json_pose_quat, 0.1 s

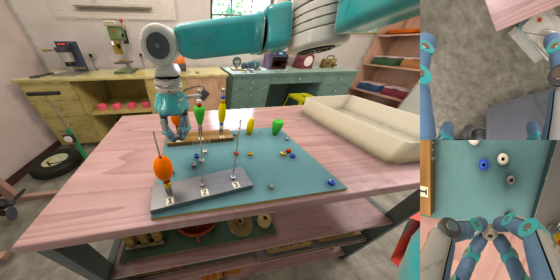R 490 -142 123, 0 0 -100, -57 82 0, 13, tips 0 -13 123, 13 0 123, 0 14 124, -13 0 124. L 476 258 403, 0 0 -100, 0 -100 0, 126, tips 0 73 123, 73 0 123, 0 -73 123, -73 0 123. Base. Head -32 34. Camera 152 -46 340, 70 -43 -57, -52 -85 0
{"right": {"position": [0.490, -0.142, 0.123], "rotation": [0.001, -0.299, 0.954, -0.001], "gripper": 0.013, "thumb": [0.000, -0.013, 0.123], "index": [0.013, 0.000, 0.123], "middle": [0.000, 0.014, 0.124], "ring": [-0.013, 0.000, 0.124]}, "left": {"position": [0.476, 0.258, 0.403], "rotation": [0.000, -1.000, -0.001, 0.002], "gripper": 0.126, "thumb": [0.000, 0.073, 0.123], "index": [0.073, 0.000, 0.123], "middle": [0.000, -0.073, 0.123], "ring": [-0.073, 0.000, 0.123]}, "base": [0.000, 0.000, 0.000], "head": [-0.551, 0.601]}

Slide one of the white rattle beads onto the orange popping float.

{"right": {"position": [0.467, -0.127, 0.163], "rotation": [-0.003, -0.311, 0.950, -0.001], "gripper": 0.000, "thumb": [0.000, -0.012, 0.123], "index": [0.011, 0.000, 0.122], "middle": [0.000, 0.011, 0.123], "ring": [-0.010, 0.000, 0.123]}, "head": [-0.549, 0.601]}
